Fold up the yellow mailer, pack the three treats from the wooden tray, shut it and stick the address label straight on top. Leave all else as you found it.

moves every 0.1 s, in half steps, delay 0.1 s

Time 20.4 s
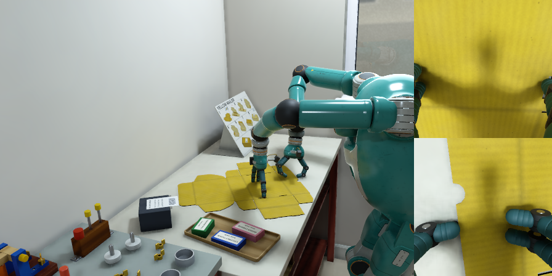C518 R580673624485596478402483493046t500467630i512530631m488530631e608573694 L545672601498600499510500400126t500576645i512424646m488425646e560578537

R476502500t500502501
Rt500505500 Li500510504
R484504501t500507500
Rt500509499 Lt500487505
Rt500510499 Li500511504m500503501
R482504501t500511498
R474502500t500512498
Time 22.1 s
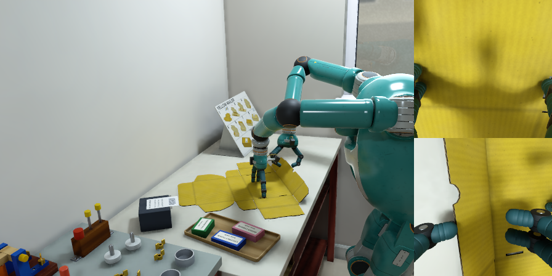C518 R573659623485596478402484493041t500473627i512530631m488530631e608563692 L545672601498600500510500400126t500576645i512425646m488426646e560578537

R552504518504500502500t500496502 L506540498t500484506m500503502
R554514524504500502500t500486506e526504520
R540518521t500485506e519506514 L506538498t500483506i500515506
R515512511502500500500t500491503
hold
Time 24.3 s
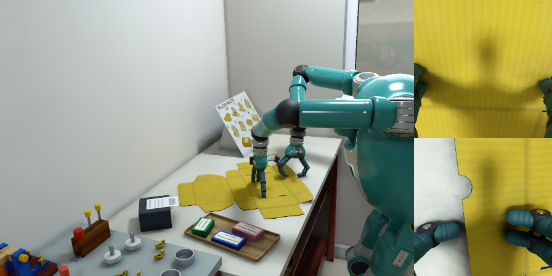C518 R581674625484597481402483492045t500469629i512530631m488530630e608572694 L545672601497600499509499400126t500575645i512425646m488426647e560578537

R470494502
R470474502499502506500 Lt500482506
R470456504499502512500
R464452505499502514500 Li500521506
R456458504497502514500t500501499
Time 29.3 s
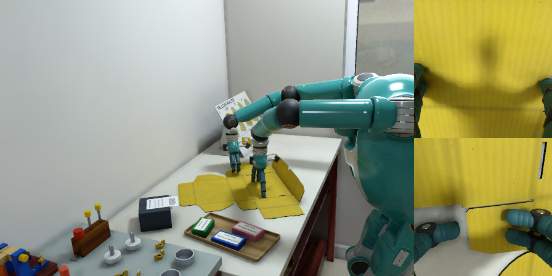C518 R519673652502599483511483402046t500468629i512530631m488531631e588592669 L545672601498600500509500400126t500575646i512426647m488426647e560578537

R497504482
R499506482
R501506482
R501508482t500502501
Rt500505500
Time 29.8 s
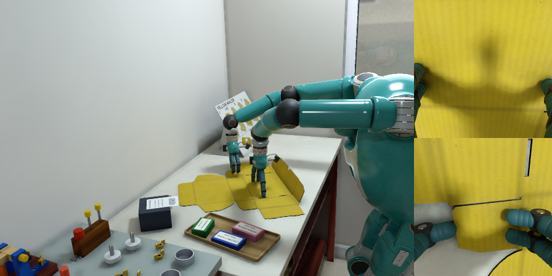C518 R519673648501599484511484402050t500463631i512530631m488531631e588592668 L545672602498600500509500400126t500576645i512427647m488426646e560578537

Li500523506
Rt500508500 Lm500500501
Rt500508499 Lt500484506
R501506486t500509499 Li500522506
R501500484t500510499 Lm500501500
R500486480t500511498 Lt500484505
R500472478t500512497
R500460472t500514496e500466506
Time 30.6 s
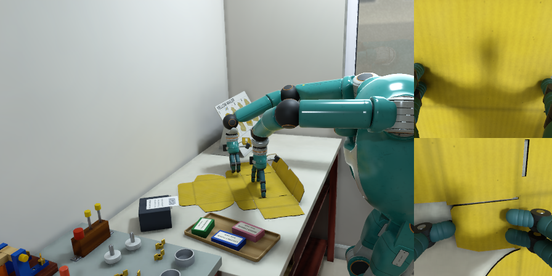C518 R519672648501599484511484402051t500462632i512530631m488531631e588591669 L545672602498600500509500400126t500576645i512427647m488426647e560578537

R501456464t500515495
R502458454t500516495 Li500521505
R503464444496498498500t500516495
R505476437t500515496
R505488437
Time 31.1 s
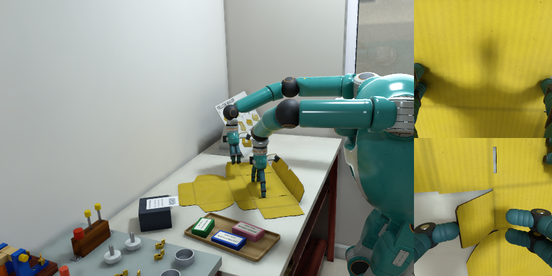C518 R520659642501599484511484402043t500470627i512530631m488531631e588582670 L545672602498600500509500400126t500576645i512427647m488426646e560578537

R503494444t500502502
R502496448t500497504
R502500448t500495504e492490481 Li500522506
R504506450t500494503 Lm500502501
R502516472504502500500t500493502
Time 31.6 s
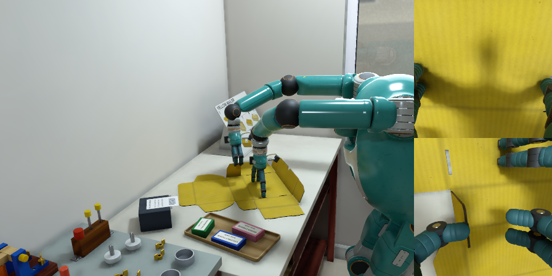C518 R521656627502599483512483402036t500477628i512530631m488531631e586579666 L545672601498600500509500400126t500575645i512426646m488425646e560578537

R497528510512506501500t500493502
R495534539516508501500t500493502 Li500522507
R494530551516508501500t500494502 Lm500502501
R494522551514508501500t500496501
R494518549512508501500
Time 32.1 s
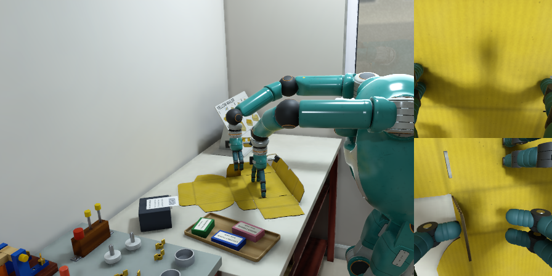C518 R521661630500600493507493400045t500468630i512530631m488531631e585580664 L545672601498600500509500400126t500575645i512426647m488425646e560578537

R495514537510504499500t500500499
R495508516t500502499 Lt500485505
Lm500502501
hold
Lm500503501
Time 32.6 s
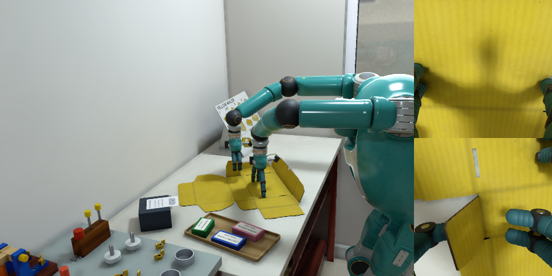C518 R521663637500600500504500400046t500467630i512530631m488531631e585581665 L545672601498600500509500400126t500575645i512426647m488426647e560578537

hold
Li500521506
R498506500 Lt500486505
hold
Lm500502501
Li500521505
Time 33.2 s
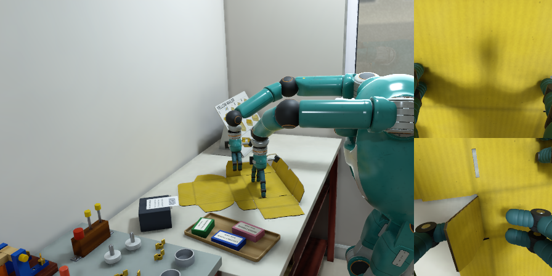C518 R521664637500600500504500400046t500468630i512530631m488531631e585581665 L545672602498600500509500400126t500576646i512426647m488426647e560578537

hold
Rt500503500i500495500m500495500
hold
Rt500504500i500495500m500495500
Rt500506500i500495500m500495500
Ri500495500m500495500
Ri500495500m500495500 Lt500486504m500501500
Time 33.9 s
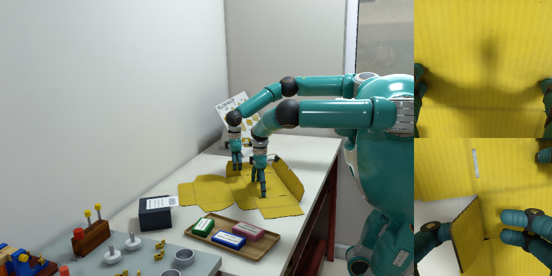C518 R521664637500600500504500400034t500473630i512524631m488524631e585581665 L545672602498600500509500400126t500576645i512426646m488426647e560578537

Rt500503499i500495500m500495500 Li500520506
Rt500503499i500495500m500495500
Rt500504500i500495500m500495500
Rt500504500i500495500m500495500 Lt500486505
Rt500499500i500495500m500495500
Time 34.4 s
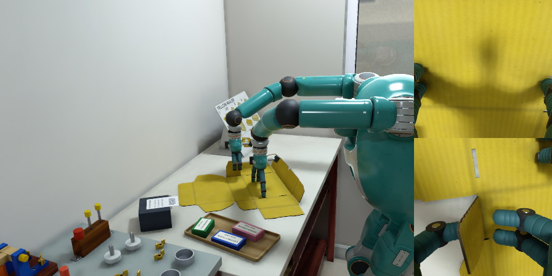C518 R521664637500600500504500400022t500478630i512517631m488517631e585581665 L545672601498600500509500400126t500576645i512426646m488426646e560578537

Ri500495500m500495500 Lt500486505
Ri500495500m500495500
Ri500495500m500495500
Ri500495500m500495500
Ri500495500m500495500
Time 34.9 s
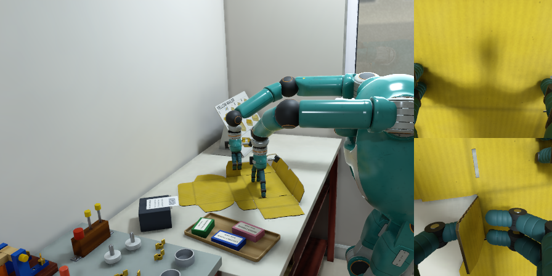C518 R521664637500600500504500400017t500476630i512510631m488510631e585581665 L545672601498600500509500400126t500576645i512426646m488426646e560578537

Ri500495500m500495500
Rt500509498i500497498m500497498
Rt500515495i500494496m500494496
Rt500518492i500491494m500491494
Rt500514493i500491495m500491495
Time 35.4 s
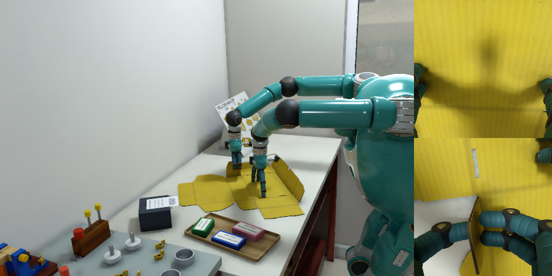C518 R521664637500600500504500400001t500485627i512503628m488504629e585581665 L545672601498600500509500400126t500576645i512426646m488426646e560578537

Rt500512494i500492496m500489494
R496502502500502500500i500491495
Rt500512494i500490495m500488494
Rt500512493m500487493
hold
hold
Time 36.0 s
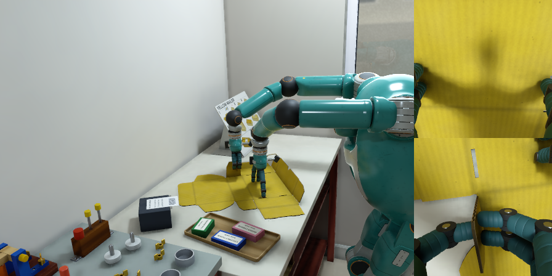C518 R521663637500600500503500400000t500487628i512502629m488503630e585581665 L545672601498600500509500400126t500576645i512426646m488426646e560578537

R511502507500498502500 Lm500501501
R523500510500494504500e517476533
R533500513500494506500e523470540
R537504513499498510500 Lm500502501
R541508511499500510500
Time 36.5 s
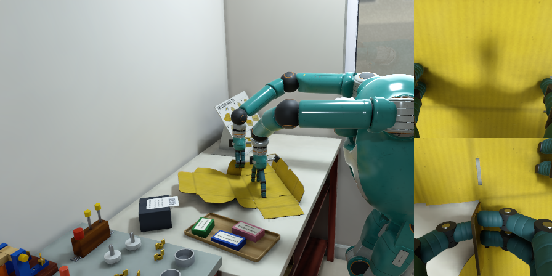C518 R525662637494600499507500400000t500487629i512502630m488503630e588577670 L545672601498600500509500400126t500575645i512426646m488426647e560578537

R543514510499502510500 Lt500486505
R541520509499504514500
R539526507497510514500 Li500520507
R536532503497516512500i500490492m500489493
R532538501495522510500
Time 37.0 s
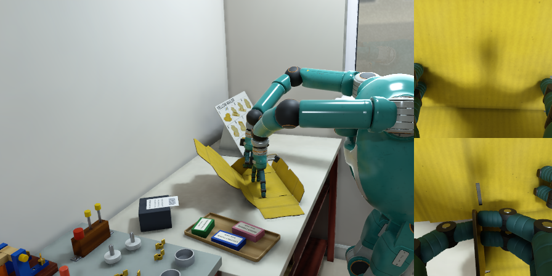C518 R533664638479598497504498400000t500487629i512501630m488503629e595572681 L545672601498600500509500400126t500575646i512426647m488426647e560578537

R526540498491528511500e509508511
R520540494491532509500 Lm500502500
R514534495492522505500 Li500520505
R512532499
R508528501 Lt500487505
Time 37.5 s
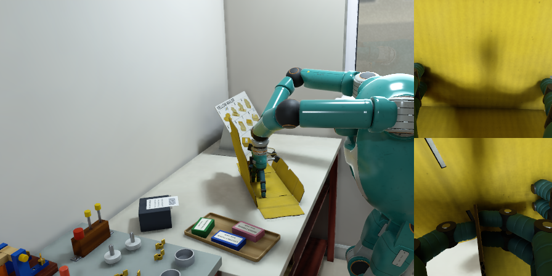C518 R538671636469595497485492401000t500487628i512502630m488503628e598574683 L545672601498600500509500400126t500575646i512426647m488427647e560578537

R506526500 Li500520505
R506520501m500489496
Lt500487504
R504514504i500489491m500490496
Lm500500501
R502518504
R498530504
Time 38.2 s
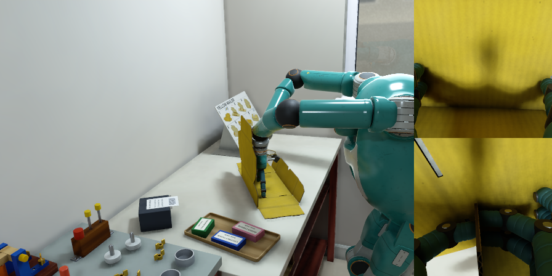C518 R538673636469595497485492401000t500487628i512502630m488502629e597575683 L545672602498600500509500400126t500576645i512426647m488426647e560578537

R494542504
R494542504i500490494m500490494 Lm500501500
L508540495
hold
R497536506
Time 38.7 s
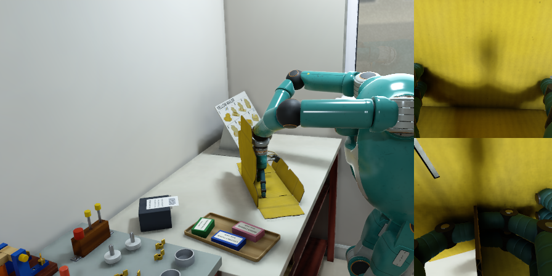C518 R538674635470595497485492402000t500486627i512502626m488502628e597577683 L545672601497600500509500400126t500575645i512426646m488426647e560579538

Lt500488504
hold
Lt500489502i500515503m500504500
R497538506 L508532497494500499500t500486501i500515501m500512500
L512518499494498500500t500487501i500514501
L527486506496498504500t500485502i500516502m500514501
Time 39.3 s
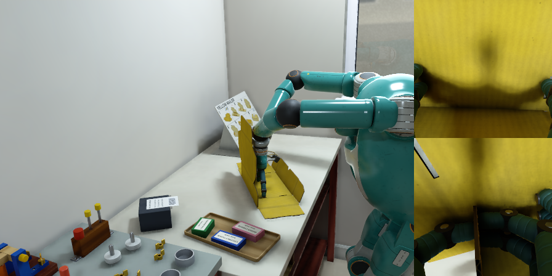C518 R538674635470595496485491402000t500486626i512502626m488502628e597577683 L545672602497600500510500401126t500573645i512426645m488428645e560579538

R497536506 L537448511499500506500t500494501i500517502m500515501
R496534504 L529410514501498510500t500502501i500515501m500513501e508418497
L514394501499498512500i500512500m500512500e511408489
L501398482497498512500t500504500i500512500m500512500e512416475
R496536504 L496404472497498512500i500512496m500512496e513424467
